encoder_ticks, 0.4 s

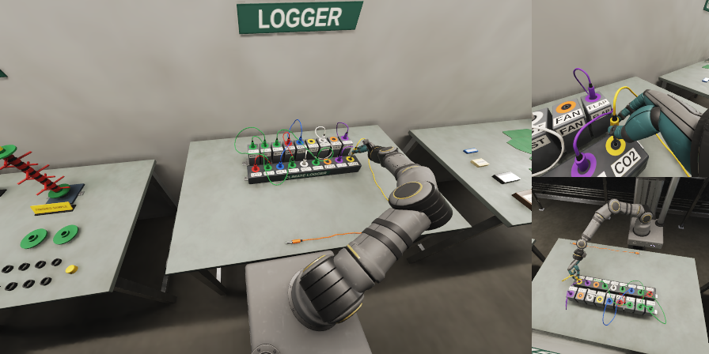R joints 69 62 40 67 16 15 -4, 590 -380 960, 58 40 -71, 57 -82 0, 2, tips 14 30 105, 13 52 107, 6 38 54. Torso joints 577. Base. Camera 15 145 1544, 63 -10 -77, -16 -99 0
2831,2750,2498,2816,2235,2224,1999,2,14,30,105,13,52,107,6,38,54,577,0,0,2048

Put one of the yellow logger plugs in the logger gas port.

2836,2773,2506,2813,2232,2211,1983,0,14,38,103,14,43,104,6,38,54,577,0,0,2048
